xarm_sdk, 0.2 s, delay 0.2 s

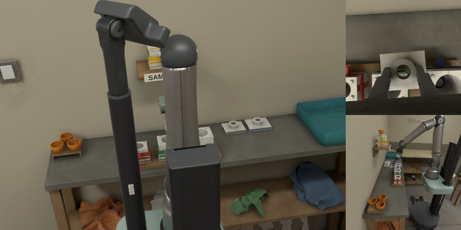R 469 -31 145, 38 2 -93, 4 -100 0, 41. Base. Camera -904 127 936, 87 -10 -49, -14 -99 -6
arm.set_servo_cartesian([469.3, -30.7, 145.2, 179.9, -22.3, 2.5])
arm.set_gripper_position(318)
base.move(0.0, 0.0, 0.0)

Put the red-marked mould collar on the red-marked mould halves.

arm.set_servo_cartesian([442.6, 74.3, 133.9, 180.2, -22.1, 1.2])
arm.set_gripper_position(244)
base.move(0.0, 0.1, 0.0)
